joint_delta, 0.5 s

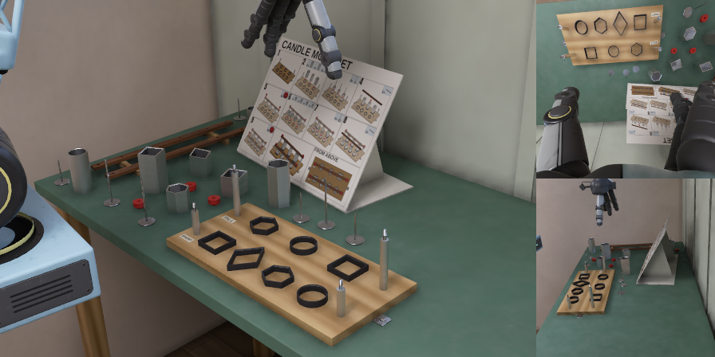R joints 9 12 12 104 -3 65 -86, 638 18 363, 0 0 -100, 0 100 0, 152, tips 0 -93 176, 30 119 162, 0 90 178, -30 119 162. Torso joints 518. Base. Camera -111 -983 719, 50 75 -43, 82 -57 -5

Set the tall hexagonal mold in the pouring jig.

R459554506525491424594477t500516499i500505495m500484499r500505495 B500500500
